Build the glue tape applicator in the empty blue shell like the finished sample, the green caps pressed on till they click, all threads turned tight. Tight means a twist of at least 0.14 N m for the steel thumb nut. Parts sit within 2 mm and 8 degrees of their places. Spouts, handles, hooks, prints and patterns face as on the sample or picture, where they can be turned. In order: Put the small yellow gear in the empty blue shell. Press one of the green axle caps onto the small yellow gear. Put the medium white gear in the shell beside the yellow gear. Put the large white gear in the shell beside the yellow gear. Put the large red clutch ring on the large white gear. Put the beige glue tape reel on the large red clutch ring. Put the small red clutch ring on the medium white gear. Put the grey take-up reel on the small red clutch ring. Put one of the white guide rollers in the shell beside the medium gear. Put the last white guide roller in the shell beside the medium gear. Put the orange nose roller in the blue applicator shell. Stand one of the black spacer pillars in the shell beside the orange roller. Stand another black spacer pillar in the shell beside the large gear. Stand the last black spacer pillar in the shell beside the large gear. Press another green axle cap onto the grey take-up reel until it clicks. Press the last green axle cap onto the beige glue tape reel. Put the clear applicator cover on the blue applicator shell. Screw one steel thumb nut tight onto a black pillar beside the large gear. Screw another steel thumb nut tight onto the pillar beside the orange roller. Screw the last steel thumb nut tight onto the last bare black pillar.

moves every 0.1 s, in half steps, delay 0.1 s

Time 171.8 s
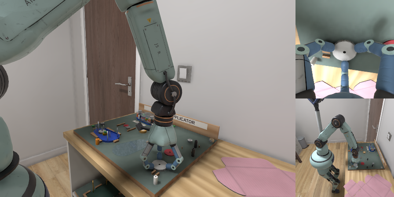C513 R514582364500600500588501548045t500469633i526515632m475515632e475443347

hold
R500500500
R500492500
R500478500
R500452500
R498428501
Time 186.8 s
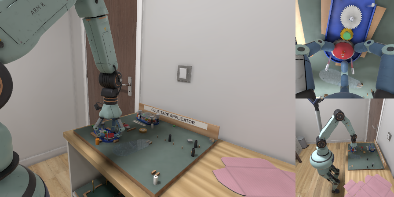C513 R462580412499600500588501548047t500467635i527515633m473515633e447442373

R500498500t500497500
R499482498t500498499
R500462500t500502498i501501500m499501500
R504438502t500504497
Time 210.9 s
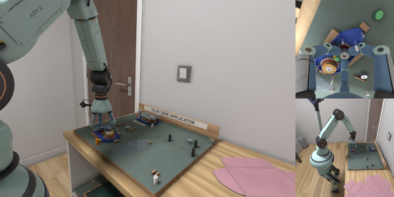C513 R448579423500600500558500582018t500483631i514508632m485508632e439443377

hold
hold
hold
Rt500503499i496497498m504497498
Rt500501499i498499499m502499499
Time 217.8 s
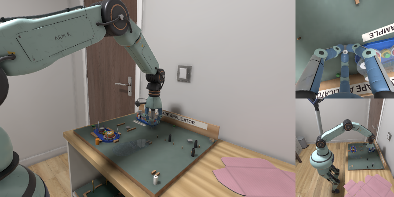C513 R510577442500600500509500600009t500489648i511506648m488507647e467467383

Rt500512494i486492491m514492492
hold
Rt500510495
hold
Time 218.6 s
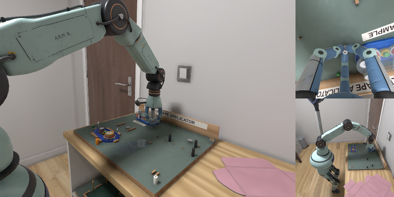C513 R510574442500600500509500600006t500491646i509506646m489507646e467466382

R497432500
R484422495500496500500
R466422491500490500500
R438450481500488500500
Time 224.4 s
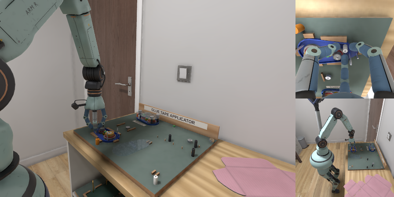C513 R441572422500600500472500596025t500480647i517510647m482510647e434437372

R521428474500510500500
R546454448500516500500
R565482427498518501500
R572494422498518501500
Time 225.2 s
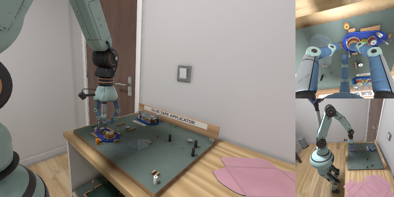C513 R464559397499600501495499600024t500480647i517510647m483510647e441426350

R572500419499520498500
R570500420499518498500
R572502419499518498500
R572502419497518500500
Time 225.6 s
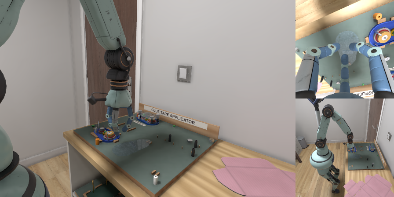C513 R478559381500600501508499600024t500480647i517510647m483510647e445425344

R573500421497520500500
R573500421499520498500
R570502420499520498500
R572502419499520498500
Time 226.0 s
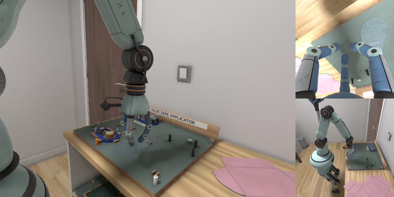C513 R493559363500600501522500597024t500480647i517510647m483510647e450425338

R565516429499518498500
R554538442499518498500
R534550465497518500500
R518548484497520500500
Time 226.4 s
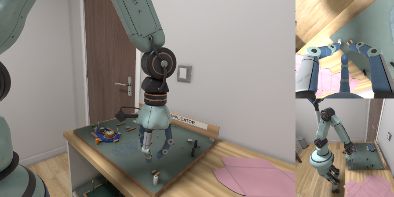C513 R507563347500600501536499593024t500480647i517510647m483510647e460428334

R505534496499516498500
R500516500
hold
hold
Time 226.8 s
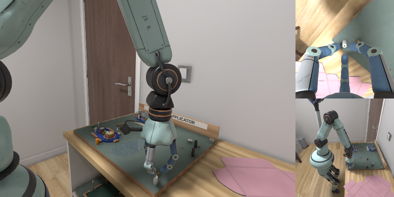C513 R509571345500600500546500589024t500480647i517510647m483510647e467433335

hold
R500514500
R502530499
R502532499
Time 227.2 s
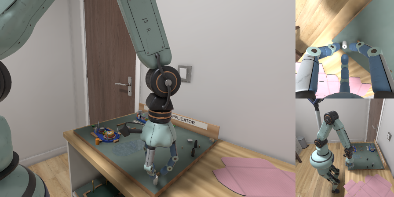C513 R509574345500600500546500589024t500480647i517510647m483510647e469434336

R502524499
R499512498
hold
hold
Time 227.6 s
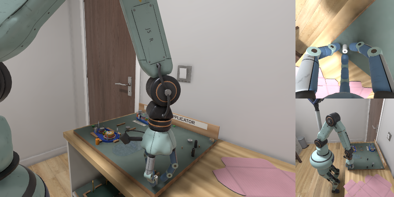C513 R509577345500600500546500589024t500480647i517510647m483510647e472436337

Rt500505500i496497500m505497500
hold
Rt500505500i496497500m505497500
Rt500505500i495498500m505497500
Rt500505500i496498500m505497500
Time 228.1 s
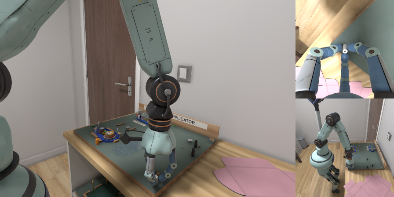C513 R509577345500600500546500589015t500485647i514508647m487508647e472436337

Rt500505500i495498500m505497499
Rt500501499i498499499m503498498
Rt500505497i493496496m507495495
Rt500509495i488493492m512493492
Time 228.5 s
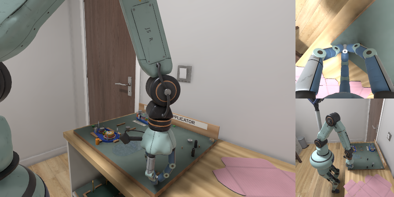C513 R509577345500600500546500589009t500488647i511507647m490506648e472436337

Rt500511494i486492491m514492491
hold
hold
R500488500
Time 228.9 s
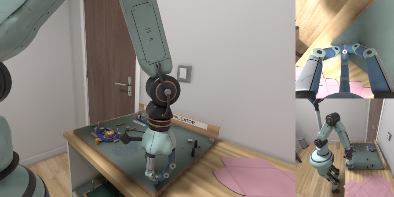C513 R509577345500600500546500589006t500489646i510506646m491505646e472436337

R500470500
R500444500500504500500
R496426505501506502500
R482422526501508502500
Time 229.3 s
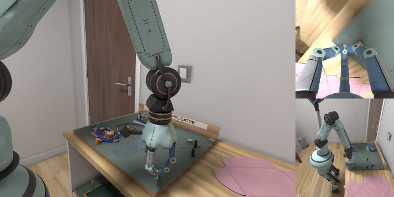C513 R509571345500600500547500589006t500489646i510506646m491505646e467432335

R466430548500508500500
R451458569498508501500
R441486581498508501500
R437500587500506500500
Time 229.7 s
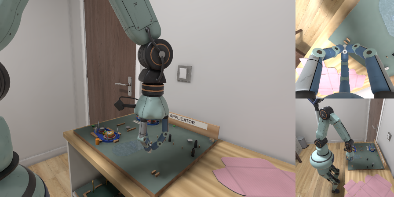C513 R502556354500600500552500586006t500489646i510506646m491505646e453425335

R436502588501506502500
R437500589501508502500
R437500589501508502500
R437502589501508502500
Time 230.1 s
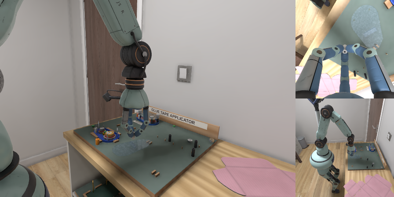C513 R487556376500600499557500582006t500489646i510506646m491505646e446425342

R435502591501508502500
R437502589501508502500
R437502589503508500500
R437502589503508500500
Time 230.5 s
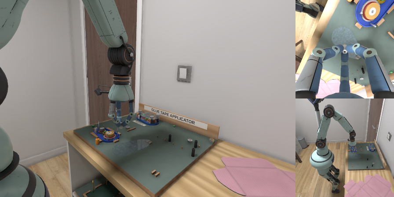C513 R475556393500600499561501579006t500489646i510506646m491505646e443426349

R435502591501506502500
R437502589501506502500
R435502591501508502500
R437506587501508502500
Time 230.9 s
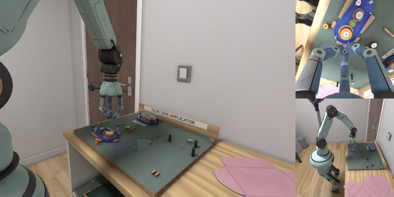C513 R461556412500600500565500576006t500489646i510506646m491505646e439429358

R442514580501508502500
R460532557501508502500
R480548527500506500500
R494550509i488492492m514493492
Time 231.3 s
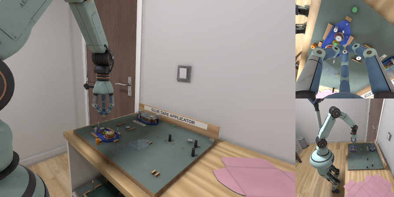C513 R449560429500600499570501571006t500489646i510506646m491505646e436436369

R500540503503502500500
R502522499
hold
hold
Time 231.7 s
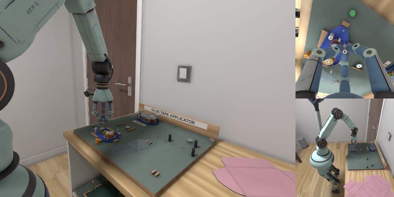C513 R448568430500600500571500570006t500489646i510506646m491506646e437440374

R500500500
hold
R500504500
R500508500
R500510500
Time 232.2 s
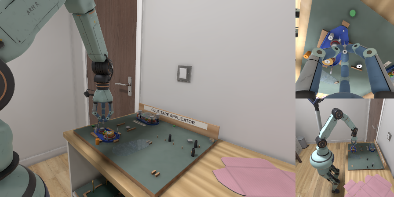C513 R448569430500600500571500570006t500489646i510506646m491506646e437440375

R502508499
R502508499
R502508499
R500510500
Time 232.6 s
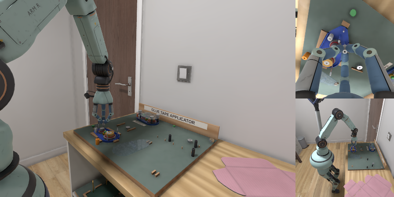C513 R449570430500600500571500570006t500489646i510506646m491506646e437441376

R500510500
R500510500
R500510500
R500510500
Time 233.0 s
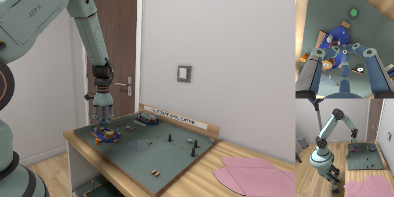C513 R449573430500600500571500570006t500489646i510506646m491506646e438442377

R500510500
R500512500
R500512500
R500510500
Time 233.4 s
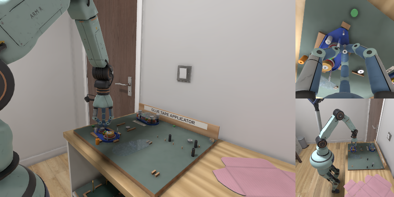C513 R449575430500600500571500570006t500489646i510506646m491506646e438443378

R500508500
R500506500
hold
Ri487493493m513493493
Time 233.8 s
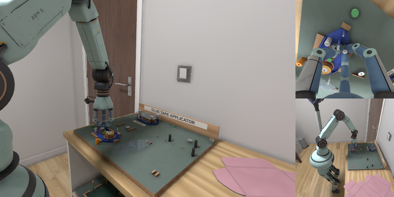C513 R449577430500600500571500570006t500489646i510506646m491506646e438444379

hold
Rt500508496i490495495m510495495
Rt500503499i497498498m503498498
Rt500499500i501500500m499500500
Rt500497500i503501500m497501500
Rt500497500m498501500
hold
Rm498501500
R500498500t500499500
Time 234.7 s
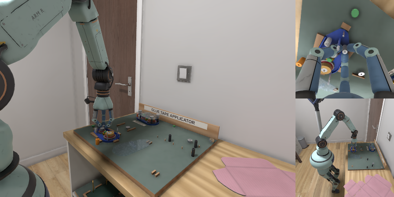C513 R449577430500600500571500570013t500485646i513507646m488507647e438445379

R500494500i500501500
R500480500t500499500i501501500
R500462497500498500500
R501438492500492500500
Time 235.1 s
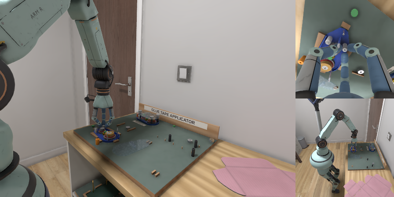C513 R449572430500600500571500570015t500484646i514508646m487508647e438442377

R502426476500486500500
R504448442500478500500
R506480408500472500500
R510496396498470501500
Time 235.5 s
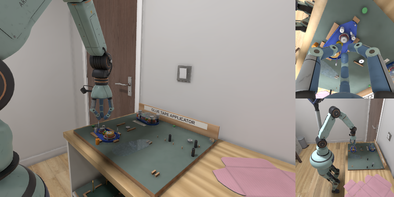C513 R449562421500600501561499579016t500484646i514508646m487508647e436434367

R510502393498470501500
R508518410499470498500
R506532431499472498500
R503540463498482501500
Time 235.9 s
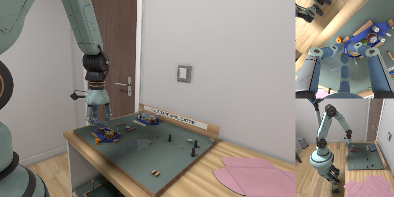C513 R451565398500600501539499592016t500484646i514508646m487508647e437428356

R502538489498492501500
R499526498
hold
hold
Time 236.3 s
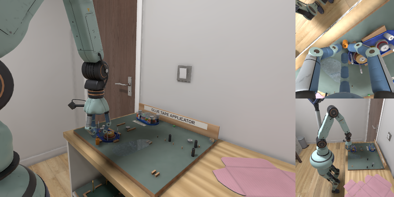C513 R451571397500600500536500593016t500484646i514508646m487508647e439430360

hold
R501500502t500494500i505503500m494503500
hold
hold
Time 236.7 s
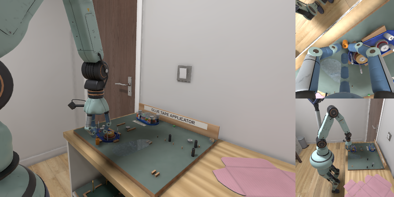C513 R451571397500600500536500593024t500480646i517510646m483510647e439430360

hold
R500502500
R500516500
R501528502
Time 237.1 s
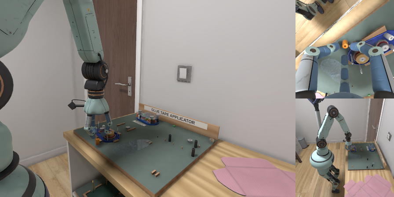C513 R451571397500600500536500593028t500478646i519511646m481511647e439430360

R501530502
R500524500
R499514498
hold
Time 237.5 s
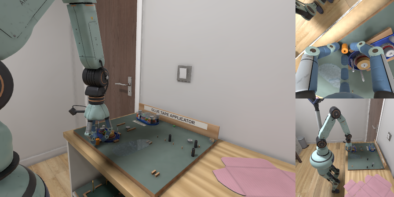C513 R451577397499600500536500593028t500478646i519511646m481511647e441434365

hold
hold
Rt500504500i496498500m505498500
hold
Rt500504500i496498500m505498500
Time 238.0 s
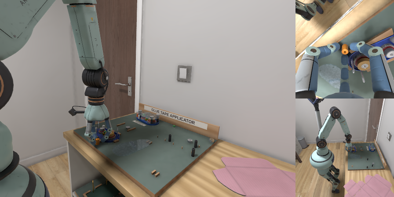C513 R451577397500600500536500593024t500480646i518510646m483510647e441434365

Rt500504500i496498500m505497500
Rt500504500i496498500m505497500
Rt500504500i496498500m505497500
Rt500504500i496497500m505497499
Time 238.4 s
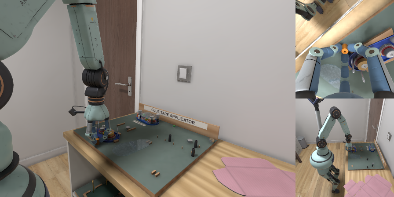C513 R451577397500600500536500593013t500485647i513508647m488507648e441434365

Rt500502499i497498498m504497498
Rt500506497i492495495m509495494
Rt500510494i487493492m514492491
Ri487493492
hold
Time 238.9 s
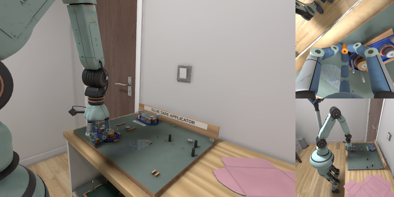C513 R451577397500600500536500593010t500487646i512507646m490506646e441434365

hold
R500486500
R500468500
R500444500
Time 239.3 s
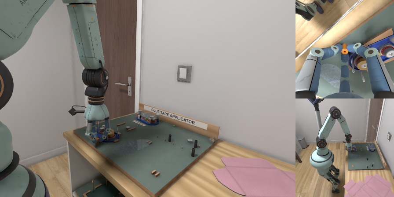C513 R451575397500600500536500593010t500487646i512507646m490506646e440432363

R498424507
R489428533
R480446560500498500500
R472472586
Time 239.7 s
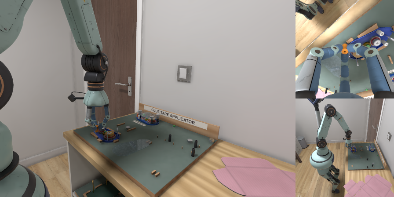C513 R450562400500600500536500593010t500486646i512507646m490506646e436427354

R466492602500498500500
R466502608500498500500
R465506603500496500500
R473522577
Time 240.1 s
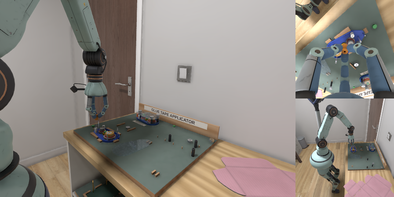C513 R443558423500600500534500594010t500486646i512507646m490506646e433433367

R483540548
R493546520
R499540506
R502524499
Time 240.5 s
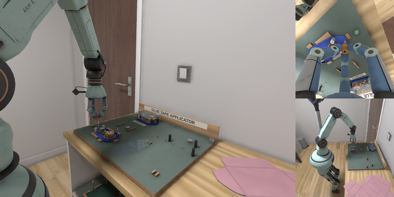C513 R439567432500600499534500594010t500486646i512507646m490506646e433440376

hold
hold
hold
R500502500
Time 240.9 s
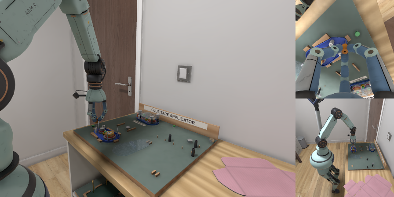C513 R440569432500600500534500594010t500486646i512507646m490506646e433440376

R498506501
R497508500
R500508500
R503508500
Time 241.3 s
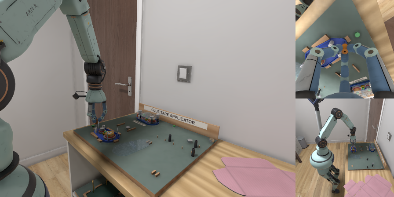C513 R439570432500600500534500594010t500486646i512507646m490506646e433441376

R503508500
R500508500
R499508498
R500510500
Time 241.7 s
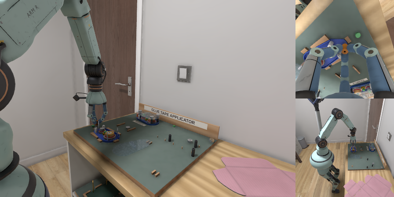C513 R440572432500600500534500594010t500486646i512507646m490506646e433442378

R500510500
R500510500
R500510500
R500512500
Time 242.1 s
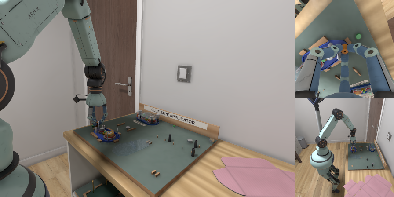C513 R440574432500600500534500594010t500486646i512507646m490506646e433443379

R500510500
R500510500
R500510500
R500508500
